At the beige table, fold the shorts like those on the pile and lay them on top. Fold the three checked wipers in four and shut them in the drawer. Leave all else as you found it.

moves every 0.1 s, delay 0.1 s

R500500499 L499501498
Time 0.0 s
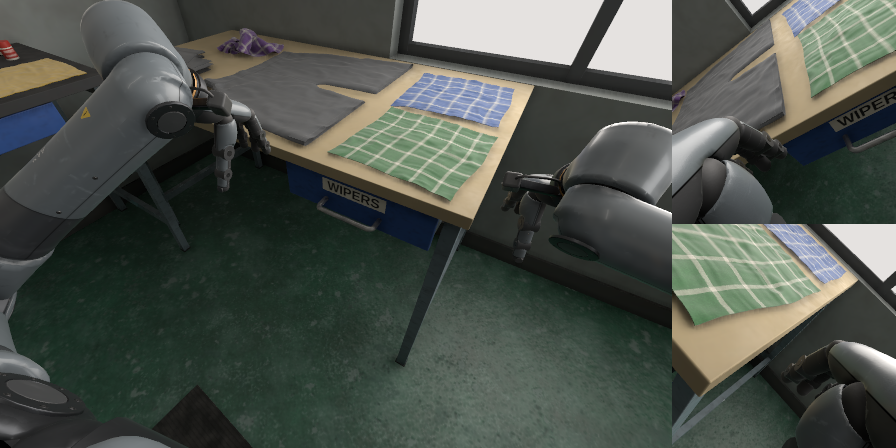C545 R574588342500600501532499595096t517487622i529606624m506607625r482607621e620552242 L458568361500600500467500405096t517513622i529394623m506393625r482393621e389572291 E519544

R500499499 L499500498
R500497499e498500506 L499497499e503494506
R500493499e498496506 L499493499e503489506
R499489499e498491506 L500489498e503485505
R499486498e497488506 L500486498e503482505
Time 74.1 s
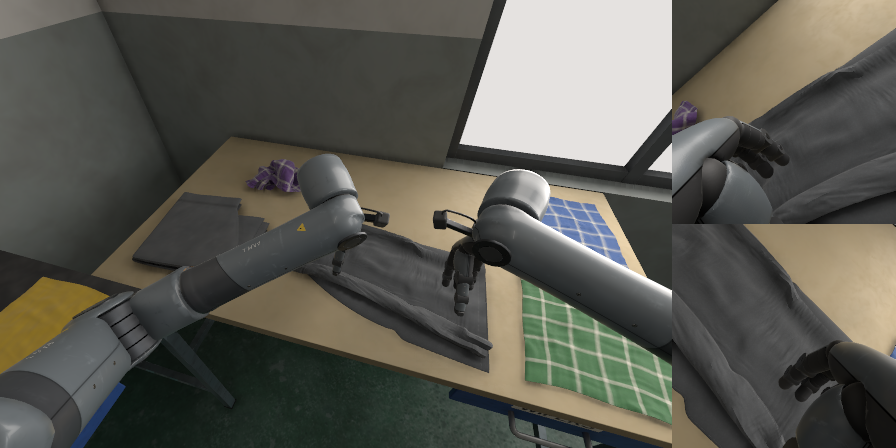C546 R553619327487587452524550583088t517494624i528599625m506599625r483599621e614578258 L503618351492596474473473408087t517505624i528402625m506402625r483402621e424595294 E505545

L514503499488500504500i500498500
Rt500495499i500504499m500505500r500505500 L515503499488500503500t500505499i500495499m500495500r500495500
L513502499490500502500m500496500
L507501499495500502500
hold
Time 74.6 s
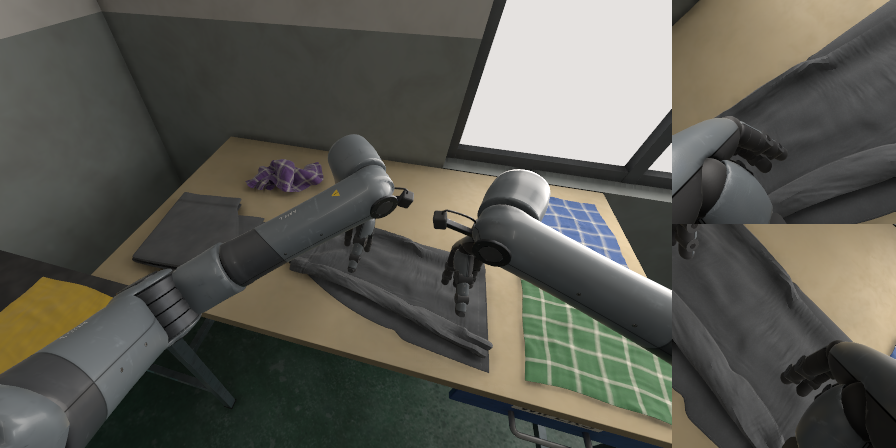C546 R553619327487587452524550583096t516487622i529605624m506606625r482607621e614578258 L510619350487587453476451416096t516512622i529395624m506394625r482394621e437590300 E505545

hold
hold
hold
R499514498 L503513499
R498526498 L505525499
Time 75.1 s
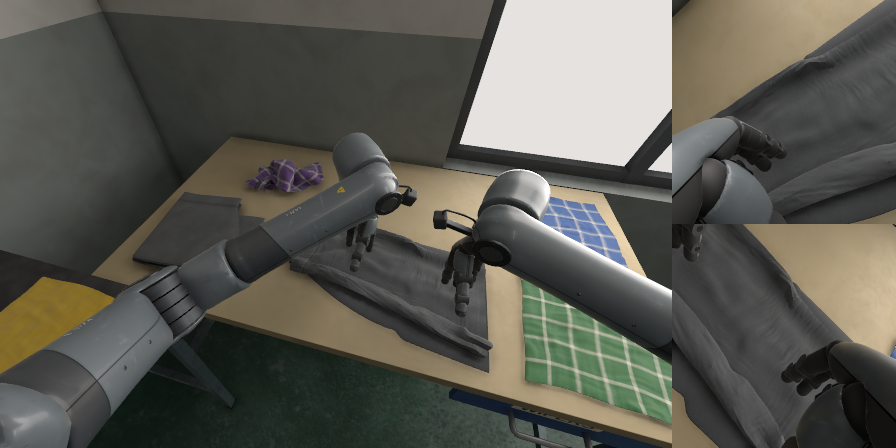C546 R553619327487587452524550583096t516487622i529606623m506607625r482607621e614578258 L511619350486587452476450417096t516512622i529394623m506393625r482393621e438590301 E505545

R498529497 L505528499
R498526497 L504525499
R498522497 L503521499
R498519496 L502518498
R499515496 L501515497
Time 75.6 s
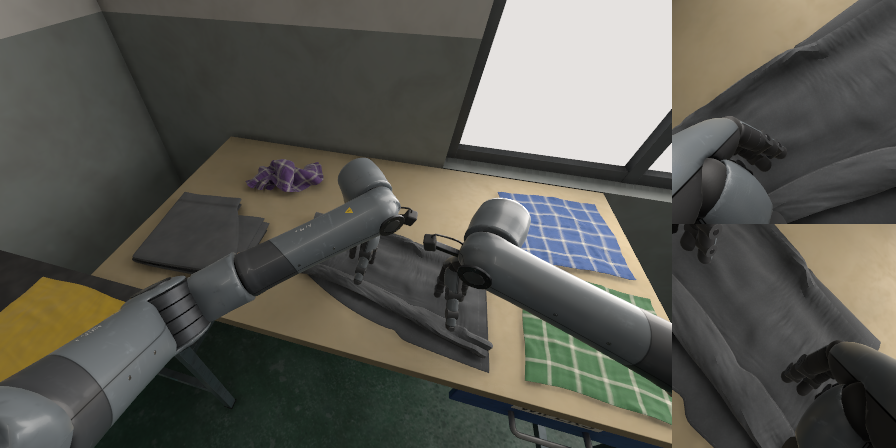C546 R552632327487586452523550583096t516487622i529606623m506607625r482607621e613582256 L513632350486586452476450417096t516512622i529394623m506393625r482393621e440593298 E505545

R499513496 L499513496
R499510495 L499510494
R499507494 L498507493
R499503493 L498503493
R499501492 L498501493
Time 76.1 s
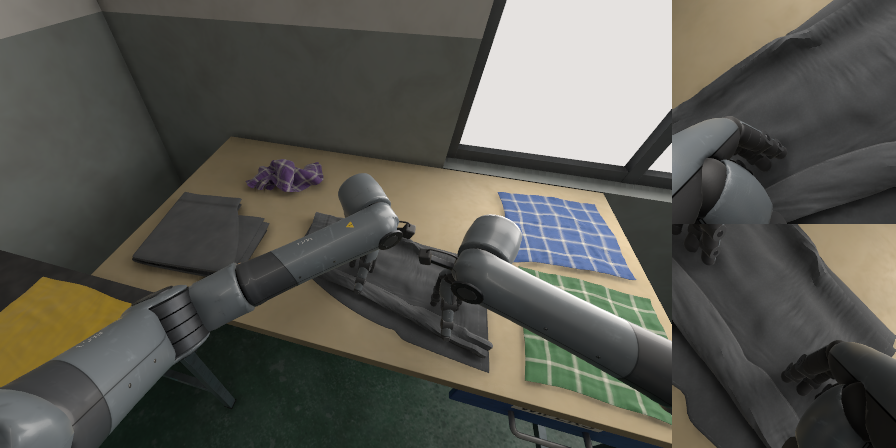C546 R551638325487586452524550583096t516487622i529606623m506607625r482607621e612585254 L513638349486587452476450417096t516512622i529394623m506393625r482393621e439596296 E505545

R498500491 L498500491
R498501491 L498500490
R498501490 L497500490e498497502
R497500489 L497500489
R497500487 L496500488
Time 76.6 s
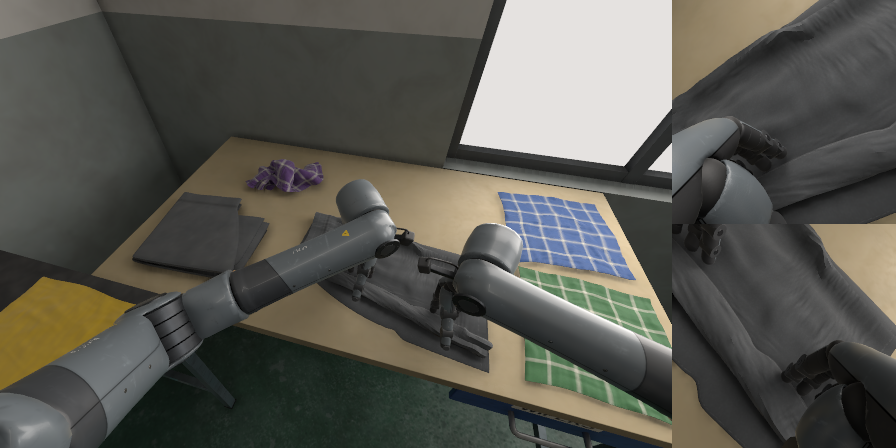C546 R550639321487587452524550583096t516487622i529606623m506607625r482607621e613585252 L512638345486587452476450417096t516512622i529394623m506393625r482393621e436597295 E505545

R497500486 L497500487
R497500485 L497500486
R497500485 L496500485
R496501484 L495501484
R495500483 L496500484
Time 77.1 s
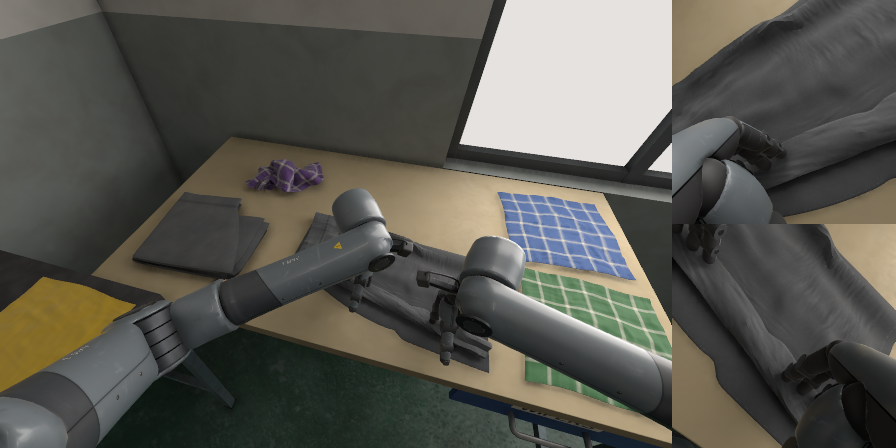C546 R548638313486587452524550583096t516487622i529606623m506607625r482607621e615584247 L509638338486587452476450417096t516512622i529394623m506393625r482393621e432600291 E505545

R495500482 L496500483
R496500483 L496499484
R498500489 L497500489
R500501495
hold
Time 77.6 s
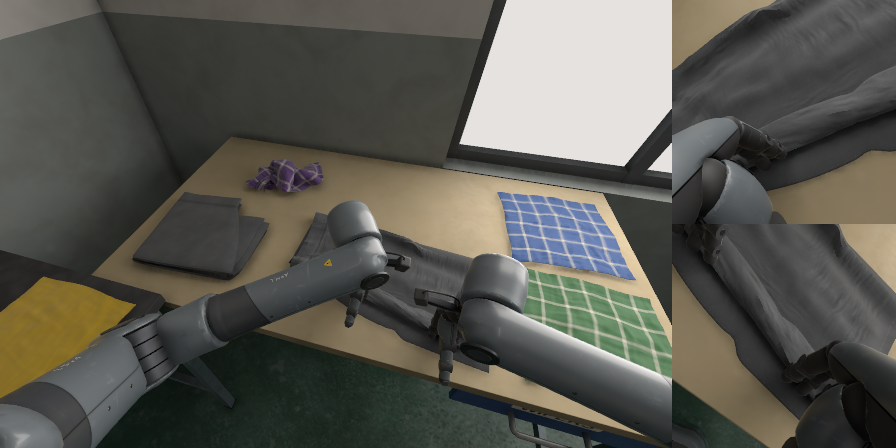C546 R546638307487587452524550583096t516487622i529606623m506607625r482607621e616584245 L508637331486587452476450416096t516512622i529394623m506393625r482393621e429602289 E505545

hold
hold
R500497505500503500500 L500496504500503500500
R499494511500506500500 L499494509500506500500
R499495513500507500500 L499494512500507500500
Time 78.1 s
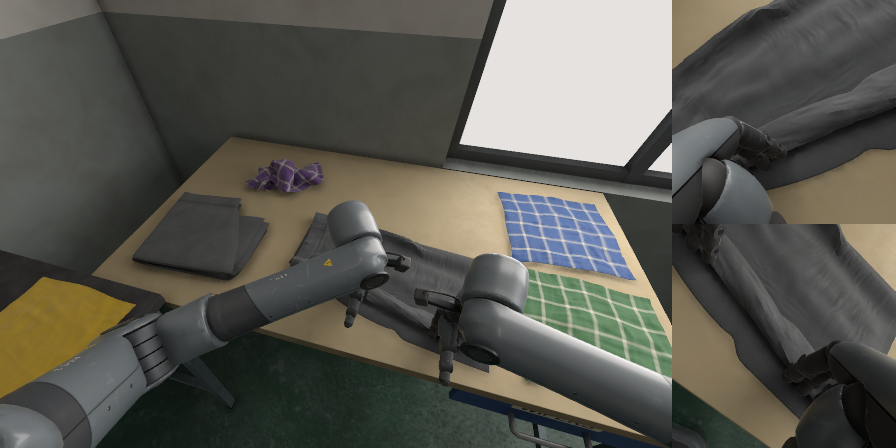C546 R546637308486586452525550583096t516487622i529606623m506607625r482607621e615584245 L508637332485587452475450417096t516512622i529394623m506393625r482393621e429601290 E505545

R500497513500507500500 L500497511500507500500
R500499511501506500500 L500499510500505500500
R501501510501504500500 L500501508500504499500
R501503509500503500500 L500503508500503499500
R500505509500503500500 L500505508500503500500
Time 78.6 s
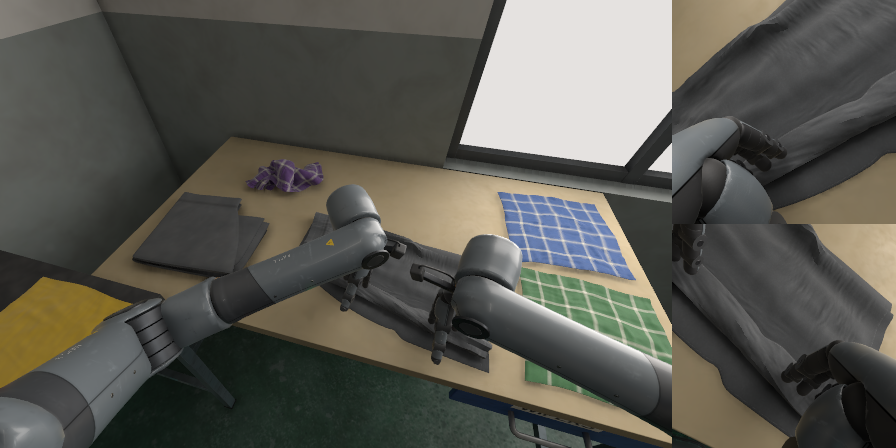C546 R546636315480587454534550580096t516487622i529606623m506607625r482607621e613586250 L507635338480586454466450421096t516512622i529394623m506393625r482393621e430598293 E505545

R500508508500503500500 L500507507500503500500
R501509507500503500500 L500508506501503500500
L500506503
hold
hold
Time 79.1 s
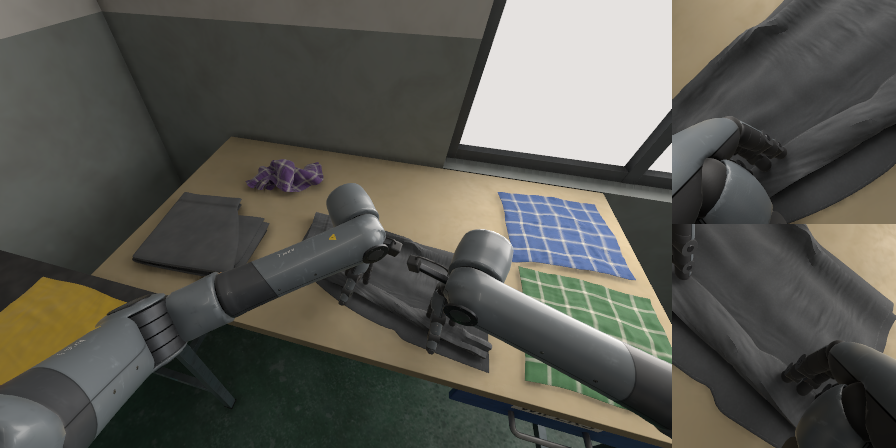C546 R546639319478586454538551578096t516487622i529606623m506607625r482607621e611588252 L507638342478587455462450422096t516512622i529394623m506393625r482393621e431597294 E505545

L499500498
R500501499
R500503499 L500502499
R500503499 L500503499
hold
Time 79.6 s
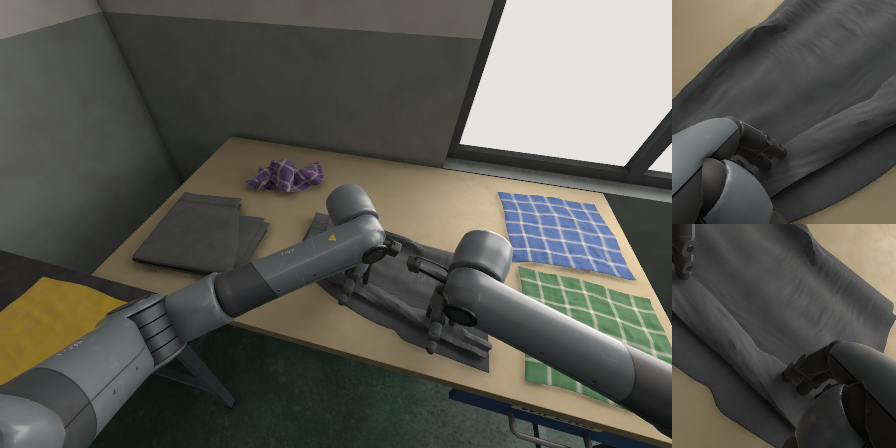C546 R546639319478586455538550578096t516487622i529606623m506607625r482607621e611588252 L507639343478587455462450422096t516512622i529394623m506393625r482393621e431597294 E505545

L500501498
hold
hold
R501503499 L500502498
R501504499 L500503498
R500503498 L500503499
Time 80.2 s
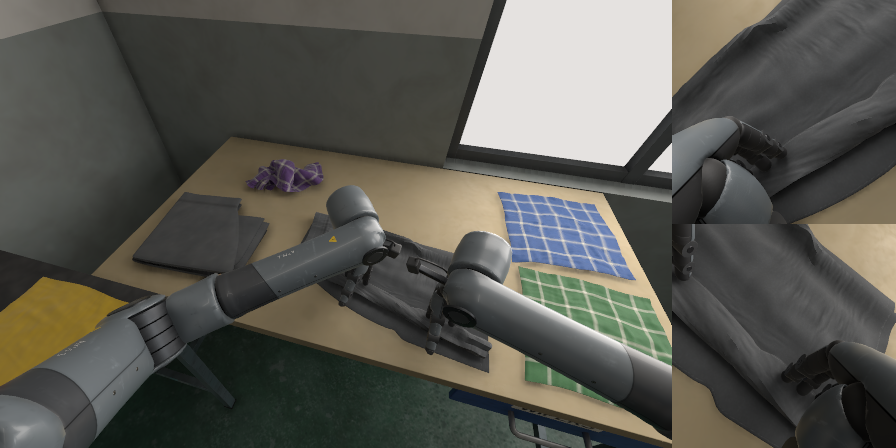C546 R546640319478586455538551578096t516487622i529606623m506607625r482607621e611588252 L507639342478587455462450422096t516512622i529394623m506393625r482393621e431597294 E505545

hold
hold
hold
R500503499m500501500 L500502498
R500504499 L500503498
Lm500500499
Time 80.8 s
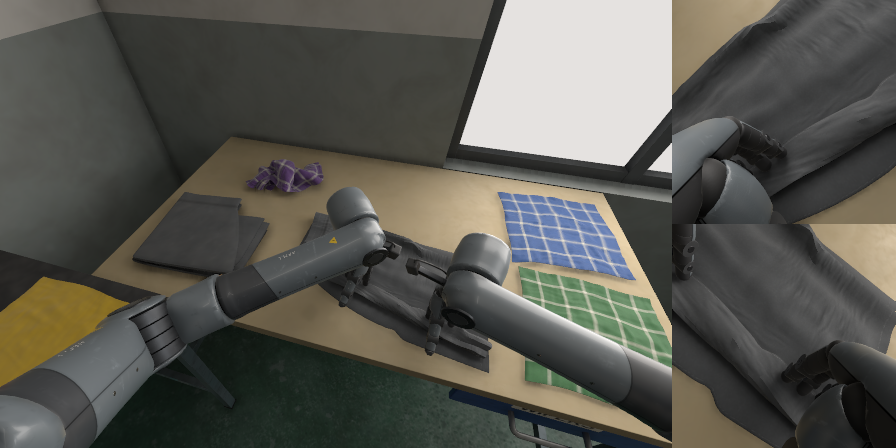C546 R546640319478587455538550578096t516487622i529606623m506606625r482607621e611589252 L508640342478587456462451422096t516512622i529394623m506393625r482393621e431597294 E505545

R500503498500500500500 L500503499
Rm500502499e498499508 Lm500499500
hold
hold
Lm500498500
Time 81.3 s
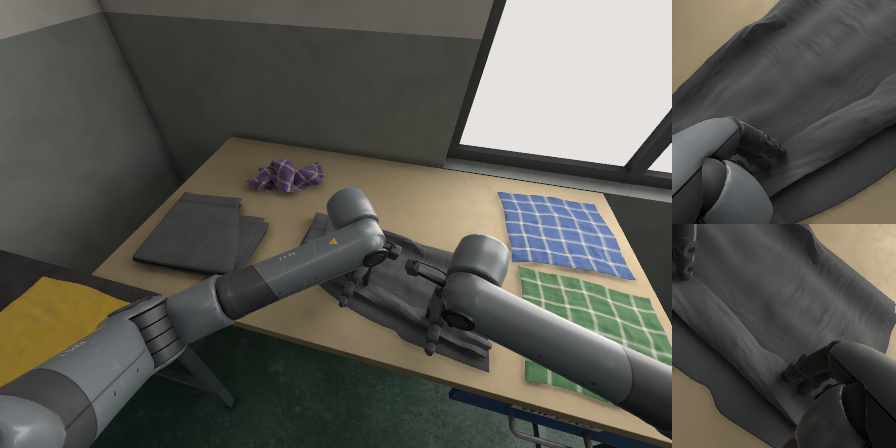C546 R546640319479587455538549578096t516487622i529606623m506606624r482607621e611588252 L508640343479587456462451422096t516512622i529394623m506394625r482393621e432598294 E505545

Rm500503500
R501504499 L499503498
R501505499 L499504498
Rm500503500
Rm500504500 L500504499m500497500
hold
Rm500505500
R500504498
R499503496 L498503496
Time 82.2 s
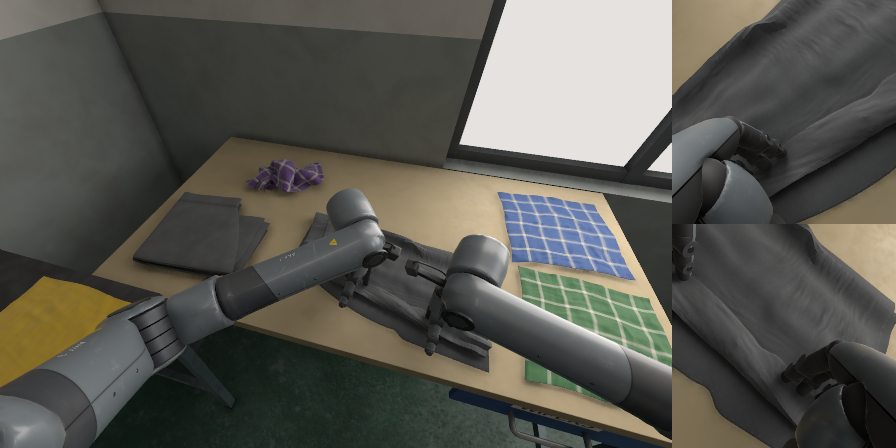C546 R546641320479587456538549578096t516487622i529606623m506606625r482607622e611588253 L508640343479587456462452421096t516512622i529394623m506394625r482393621e432598294 E505545

R498503494m500505500 L497502494m500496500
R497503492 L497502492
R497503490 L496503491
R496504489 L496503490
R496504488 L495503489498500501500m500501500
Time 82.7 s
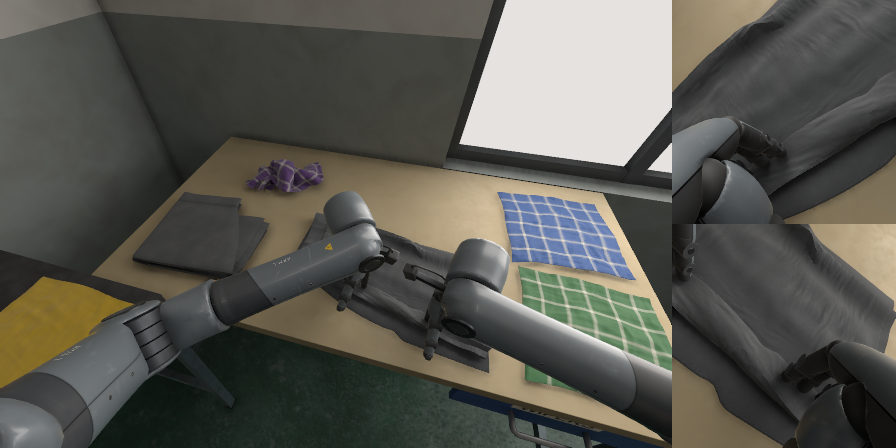C546 R545640317479587456538549579096t516487622i529607623m506611624r482607622e611588251 L506640340479588457462452421096t516512622i529394623m506390624r482393621e430599292 E505545

R496504487m500499500 L495503488
R496504486m500498500 L495503488m500502501
R495504485m500498500 L495503487m500502501
R495503485m500498500 L495503487m500503501
R497503490m500498501 L496503490
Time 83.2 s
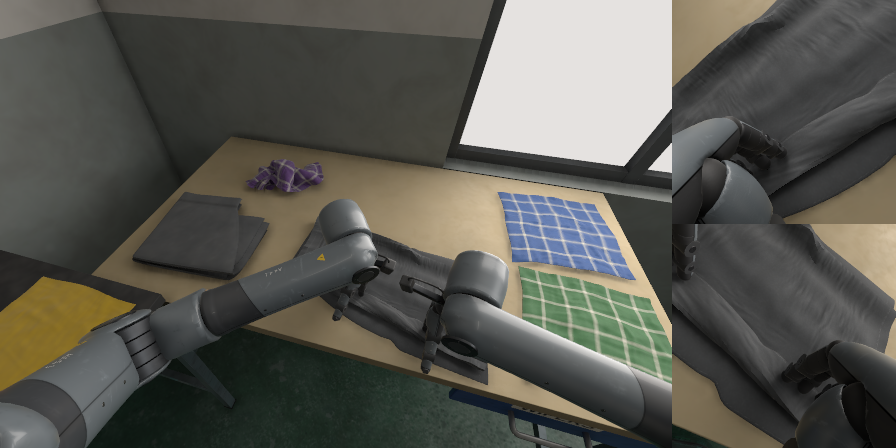C546 R542640311479587456538549579096t516487622i529607623m506609624r482607622e612589249 L504640335479587456462451421096t516513622i529394623m506391624r482393621e426600290 E505545

Rm500498501 Lm500503501
R500503497m500498501
hold
hold
R500499497i500499500 L499498498
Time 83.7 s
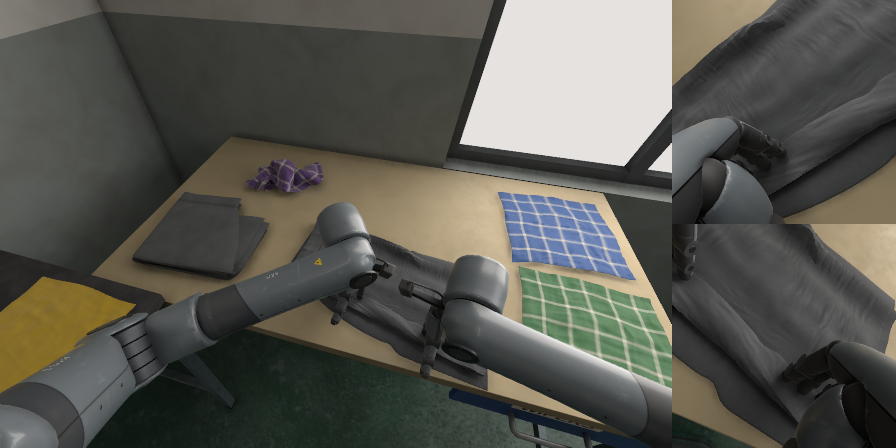C546 R542640310479587456538549578096t516487622i529606623m506607624r482607622e612589248 L504640333479587456462451422096t516513622i529394623m506393625r482393621e425601289 E505545

R500495497 L499494498
R500493498 L500493499
R501494500i500501500 L500494500
R503497505 L502496504m500499499
R505499511 L504499510
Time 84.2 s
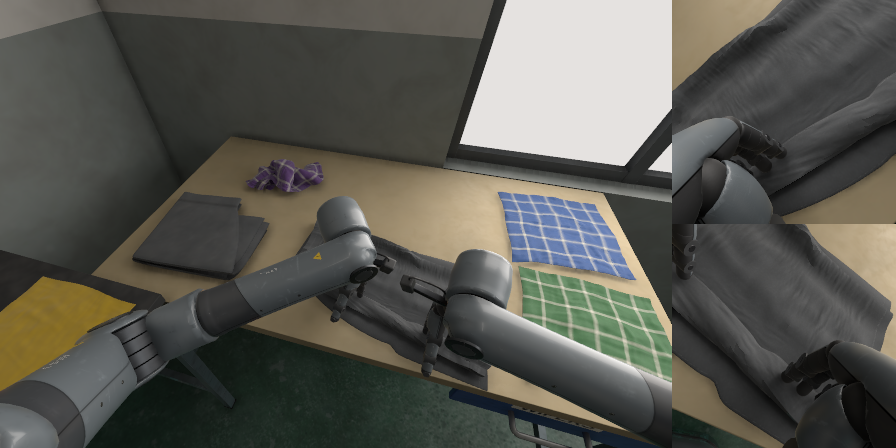C546 R542637310478587455538550578096t516487622i529607623m506606625r482607622e612588248 L504637333478587455462450422096t516513622i529394623m506394625r482393621e426600289 E505545

R506500514m500501500 L506501513
R506501514 L506501512
R505504509 L504503508
R502506503 L501505503
R500507499 L500507500
